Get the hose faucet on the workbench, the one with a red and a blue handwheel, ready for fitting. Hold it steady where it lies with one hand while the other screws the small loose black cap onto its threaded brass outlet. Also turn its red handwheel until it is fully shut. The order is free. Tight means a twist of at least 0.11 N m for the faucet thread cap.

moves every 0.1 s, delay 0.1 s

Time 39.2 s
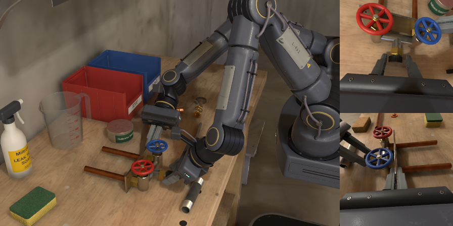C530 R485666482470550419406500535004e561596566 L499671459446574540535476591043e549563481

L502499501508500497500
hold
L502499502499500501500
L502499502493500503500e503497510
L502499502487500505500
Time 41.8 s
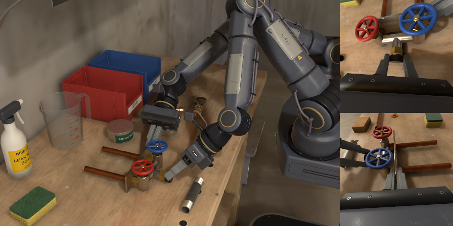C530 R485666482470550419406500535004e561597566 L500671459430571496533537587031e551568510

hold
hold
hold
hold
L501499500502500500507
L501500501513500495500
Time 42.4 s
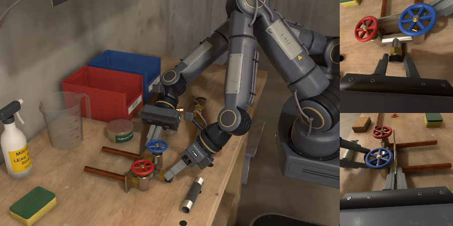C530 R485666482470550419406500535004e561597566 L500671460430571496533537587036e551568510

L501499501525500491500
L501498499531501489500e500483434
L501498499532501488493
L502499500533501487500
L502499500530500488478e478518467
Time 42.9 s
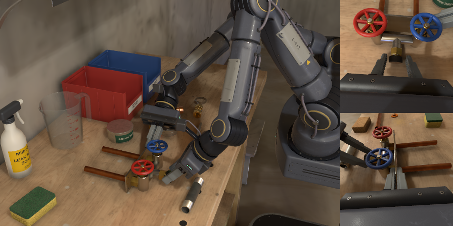C530 R485666482470550419406500535004e561597566 L499671459441576527536495593043e551562485

L503499500520500492500
hold
L503499502501500499500
L503499502498500500500
L503499502492500503500
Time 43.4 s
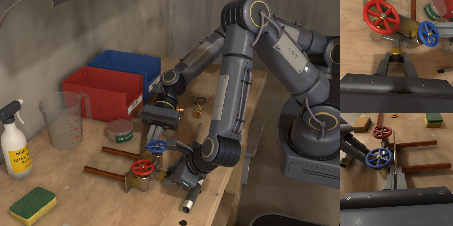C530 R485666482470550419406500535004e561596566 L499671459449571548533464587031e545567476

L502499502485500505500
L502499502481501507500
L502499502480501507500
L502499502480500507500e511493524
L503499501482500507500
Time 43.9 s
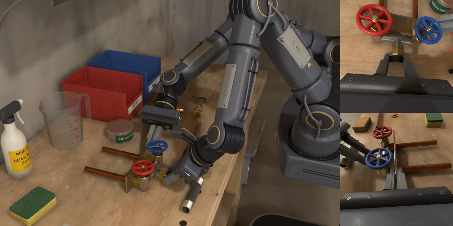C530 R485666482470550419406500535004e561597566 L499671459443576531535488593031e551562482

L503499501488501505500
L503499501494501502500
hold
hold
L502499501498500500512
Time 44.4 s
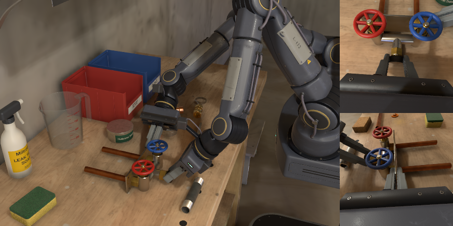C530 R485666482470550419406500535004e561597566 L499671459438576519535506593031e553560488

hold
hold
hold
hold
hold
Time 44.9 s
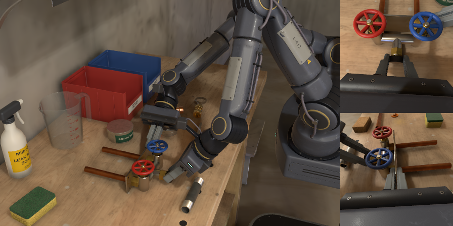C530 R485666482470550419406500535004e561597566 L499671459438577519535506593038e553560488

L503498500
L505493499
L508487498500500500535
L508482497501495499500
L507480496503489497500
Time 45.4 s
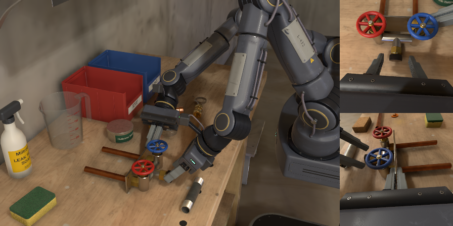C530 R485666482470550419406500535004e561597566 L501667459438577518535506594064e556558488

L501479496506480494500
L495479495508473492500e523490518
L492481496508470491500e513499532
L492482496508469490500e500510548
L492483496509468490500e490520555
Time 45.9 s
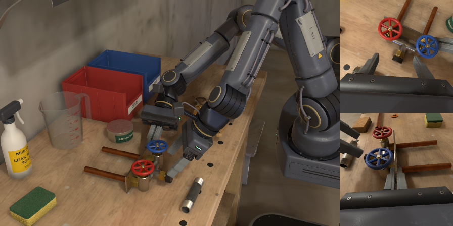C530 R485666482470550419406500535004e561597566 L500658456444583503495493600078e568552494

L491483496510466490500e484528554
L491486496511465489500e479533545
L490491496511464489500e474536534
L488496496510465489500e470536521
L487500497510465490500e468534511
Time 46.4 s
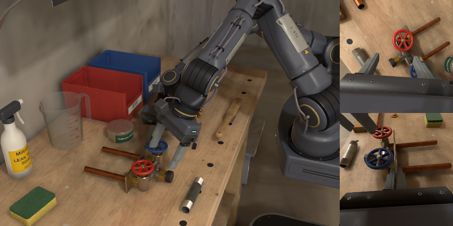C530 R485666482470550419406500535004e561597566 L495651454464593490438485577078e560566518

L487501497510464490500e467532502
L487502498510465490500e468529493
L486501498510465489500e469526486
L486501498511465489500e470523480
L488500499509469491500e474519478
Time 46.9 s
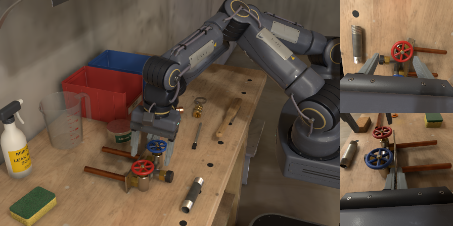C530 R485666482470550419406500535004e561597566 L487652452490599492403492524078e544581519

L491500500507475493500e481514480
L495499501505484496500e488509486
L498499500503493499500e495504493
hold
L501499501500500500500
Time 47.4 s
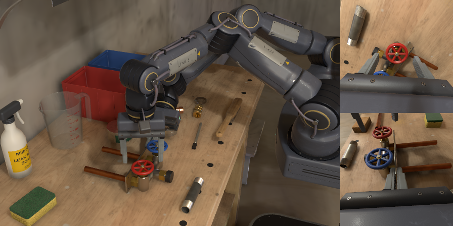C530 R485665482470550419406500535004e561597566 L483653452500600500400500492078e535588511

hold
L502499500500500500497
L501504500
L500510500
L500515500
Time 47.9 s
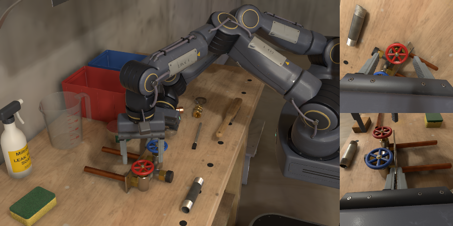C530 R485665482470550419406500535004e561597566 L483654452500600500400500492075e535588510

L501516499
L501512500
hold
hold
L501498501500500501481
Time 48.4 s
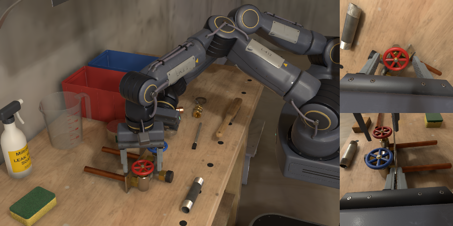C530 R485665482470550419406500535004e561597566 L483660452500600500400500492075e534590510

hold
hold
hold
hold
hold
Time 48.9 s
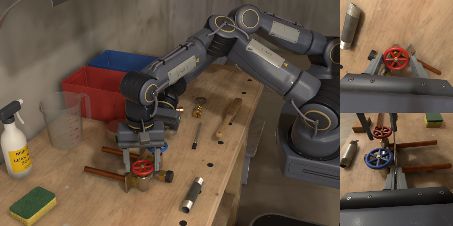C530 R485665482470550419406500535004e561597566 L483660452500600500400500492059e534590511

L501499500
L501499500499516500500
L501499500499537500500e502494497
L501499500500552500500
L501499500500555500500e503489493
